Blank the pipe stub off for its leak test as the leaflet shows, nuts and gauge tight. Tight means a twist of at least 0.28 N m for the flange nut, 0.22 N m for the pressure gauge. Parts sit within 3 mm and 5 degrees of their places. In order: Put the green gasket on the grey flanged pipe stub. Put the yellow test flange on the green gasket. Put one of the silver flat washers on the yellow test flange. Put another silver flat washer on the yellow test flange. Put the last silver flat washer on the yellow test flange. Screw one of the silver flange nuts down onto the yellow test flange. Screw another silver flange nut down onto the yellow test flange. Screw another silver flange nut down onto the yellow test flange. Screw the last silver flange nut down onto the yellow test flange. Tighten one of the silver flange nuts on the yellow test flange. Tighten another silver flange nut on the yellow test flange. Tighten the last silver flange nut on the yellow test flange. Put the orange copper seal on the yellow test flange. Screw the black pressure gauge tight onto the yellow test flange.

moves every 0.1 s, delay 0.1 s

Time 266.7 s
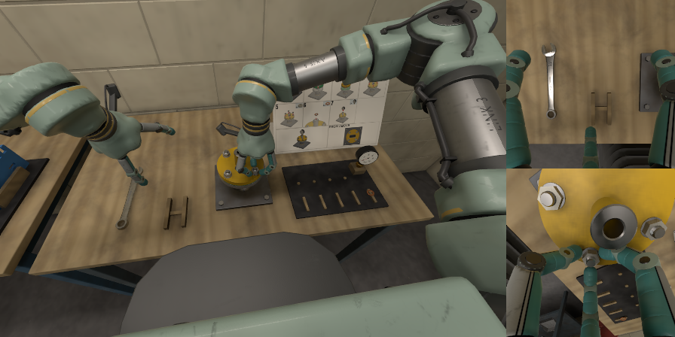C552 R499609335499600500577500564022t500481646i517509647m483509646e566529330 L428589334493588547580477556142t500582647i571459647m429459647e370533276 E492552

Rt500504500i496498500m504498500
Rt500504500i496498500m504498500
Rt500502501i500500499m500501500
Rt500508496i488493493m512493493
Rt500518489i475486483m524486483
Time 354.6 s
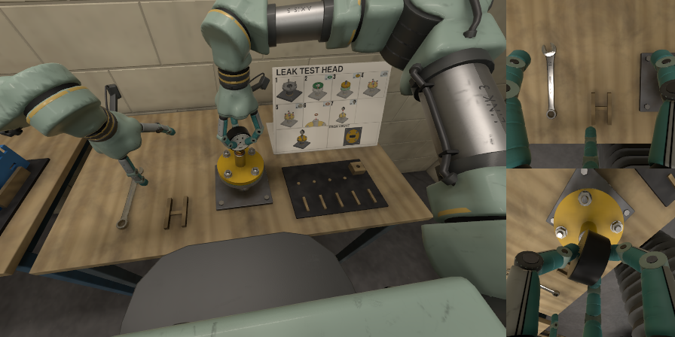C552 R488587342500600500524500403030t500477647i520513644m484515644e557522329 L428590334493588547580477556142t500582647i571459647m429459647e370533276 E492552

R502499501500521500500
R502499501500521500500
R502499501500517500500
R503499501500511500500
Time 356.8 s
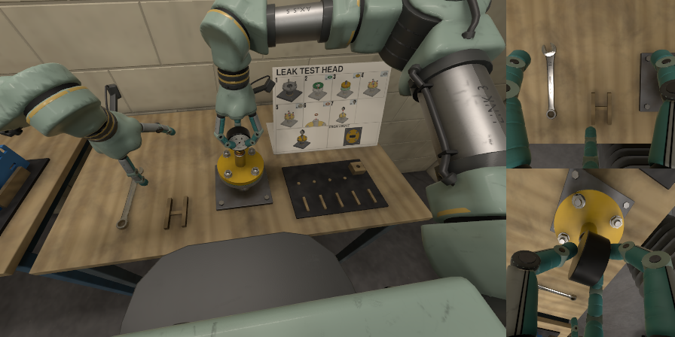C552 R488587343500600500511500401039t500472647i524516645m483519644e557522329 L428590334493588547580477556142t500582647i571459647m429459647e370533276 E492552

Rt500480500i526511501m472508501
Rt500475500i534517500m471510502
Rt500481500i520512500
Ri504504500m490504500
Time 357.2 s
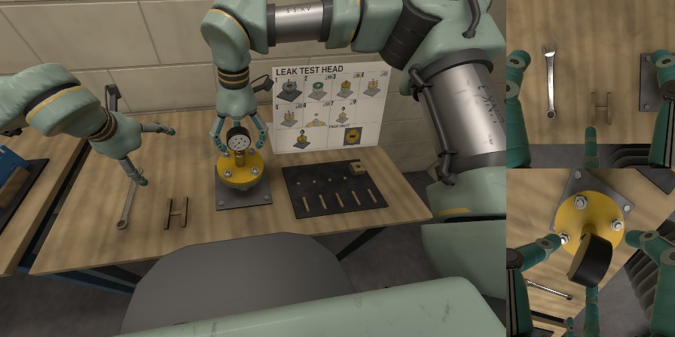C552 R488587343500600500514500401098t500446647i555531646m454528647e557522329 L428590334493588547580477556142t500582647i571459647m429459647e370533275 E492552

Ri495498501m496501500
R501499499
Ri497499500
R500499499
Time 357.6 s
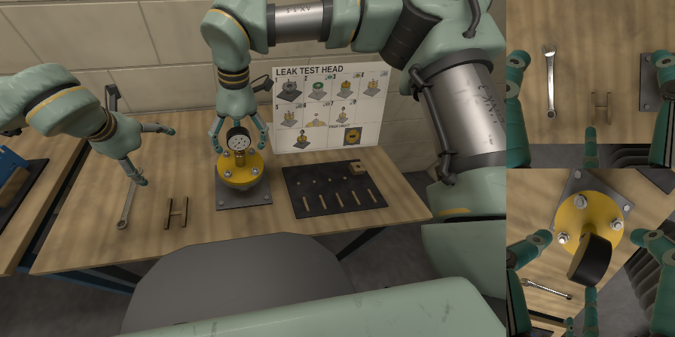C552 R488587343500600500514500401100t500442647i551529647m450529647e557522329 L428590334493588547580477556142t500582647i571459647m429459647e370533276 E492552

hold
hold
hold
R502487499
R506477500501499500500
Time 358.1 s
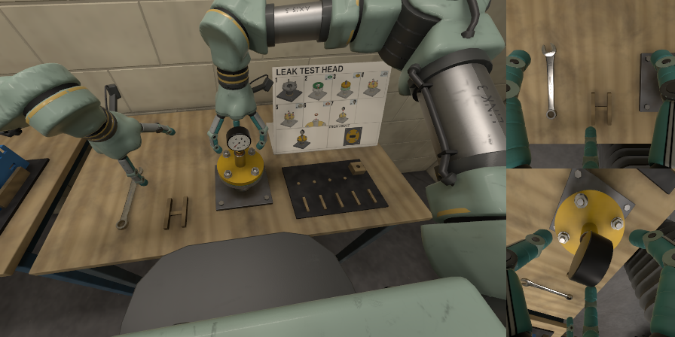C552 R488587343500600500514500401100t500442647i550529646m450529647e557522329 L428590334493588547580477556142t500582647i571459647m429459647e370533276 E492552

R520473502504496500500
R536479503508491499500
R552486505512488497500
R560489506514485497500
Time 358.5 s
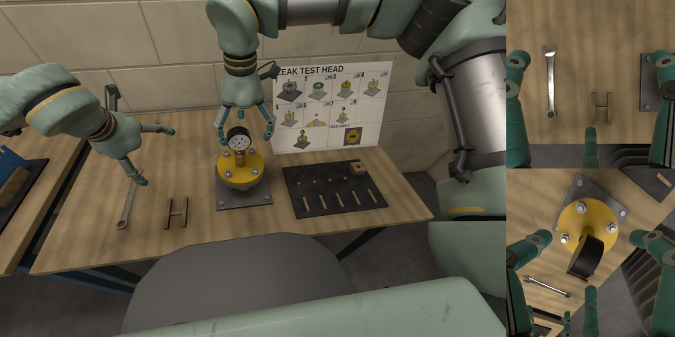C552 R496579344501600506521506402100t500442647i550529646m450529647e567515325 L428590334493588547580476556142t500582647i571459647m429459647e370533276 E492552

R563491507515485496500
R564492507515484496500
R563493507515485496500
R563494507514485496500
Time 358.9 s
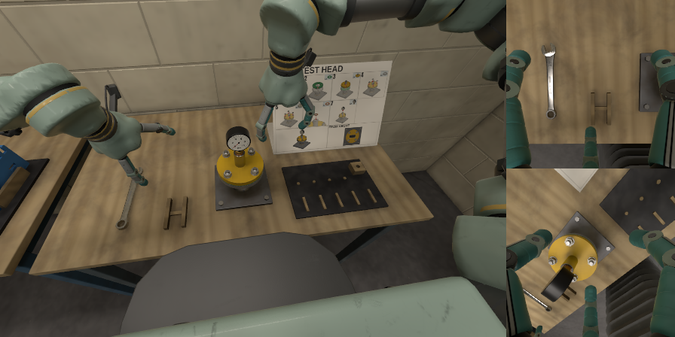C552 R518576348502597526540523411100t500442647i550529646m450529647e589513316 L428590334493588547580477556142t500582647i571459647m429459647e369533276 E492552

R561496507514485496500
R558498506513486496500
R548499505511488497500
R536499503509491498500
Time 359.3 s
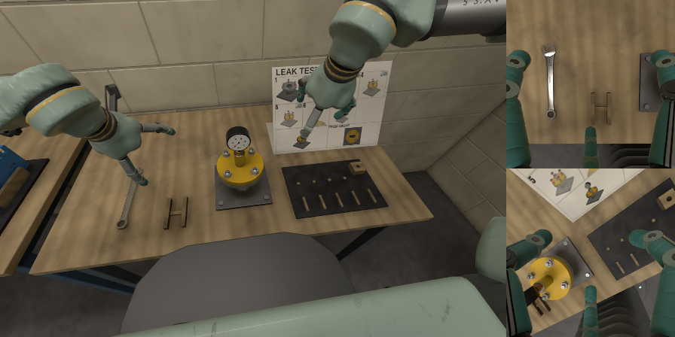C552 R540575351499591542556535425100t500442647i550529646m450529647e609517304 L428590334493588547580477556142t500582647i571459647m429459647e369533276 E492552

R520499502
R508499500
hold
hold
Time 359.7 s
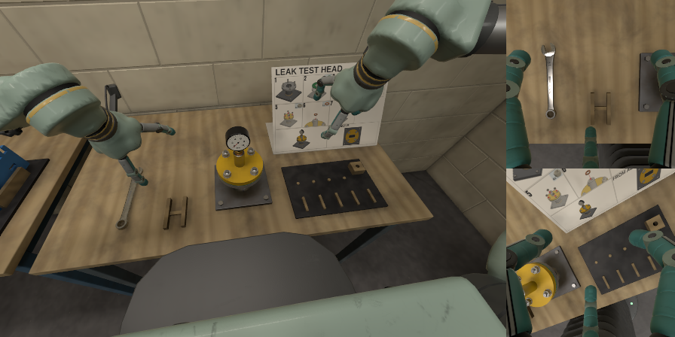C552 R547575352498588547561539431100t500442647i550529646m450529647e614519300 L428589334493588547580477556142t500582647i571459647m429459647e369533276 E492552

hold
hold
hold
hold
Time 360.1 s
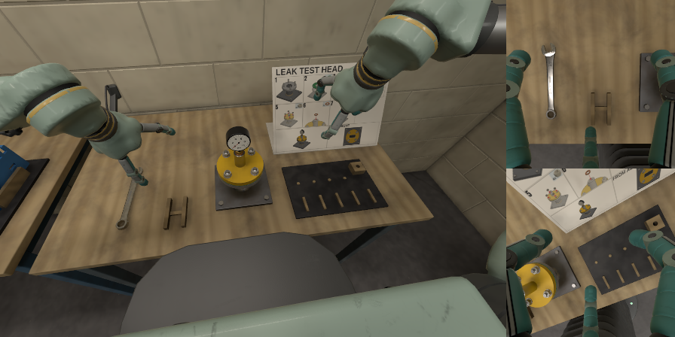C552 R547575352498588547561539431100t500442647i550529646m450529647e614519300 L428590334493588547580477556142t500582647i571459647m429459647e369533276 E492552

hold
hold
hold
hold
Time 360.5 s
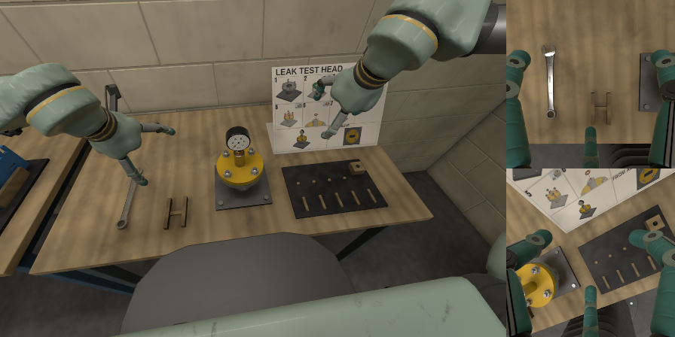C552 R547575352498588547561539431100t500442647i550529646m450529647e614519300 L428590334493588547580477556142t500582647i571459647m429459647e369533276 E492552

hold
